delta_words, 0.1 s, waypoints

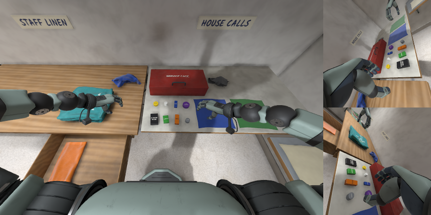R 217 485 302, -19 96 18, -70 -26 66, 52, tips 12 7 104, 18 72 105, 3 72 105, -11 73 102. L -235 463 318, 13 98 12, -74 18 -64, 48, tips 12 -9 104, 18 -69 105, 3 -69 105, -11 -71 102. Base. Head 0 55. Camera 1517, 0 82 57, 100 0 0

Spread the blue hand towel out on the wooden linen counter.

R away 1 tipaway 0 close 1t501500500i500500500m500500500r500500500 L down 1 away 1 tipaway 0 open 1t500500500i500500500m500501500r500500500 B547498501 E500499
